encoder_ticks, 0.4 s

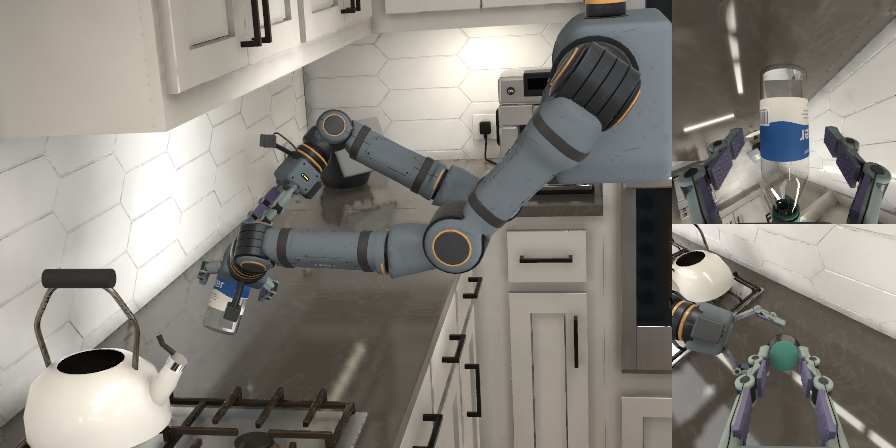R joints 29 -7 90 23 -79 150, 673 -64 212, 58 49 -65, 60 -80 -6, 34. L joints 37 -7 55 45 -60 -94, 705 -6 113, 46 -71 -53, 88 28 39, 96. Torso joints 873. Camera 90 1671 678, 23 -94 -25, -97 -22 -8
2378,1967,3075,2310,1152,3750,34,2471,1969,2670,2563,1362,977,96,873

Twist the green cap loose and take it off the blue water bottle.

2376,1969,3078,2314,1153,3750,20,2520,1941,2567,2555,1418,955,96,873
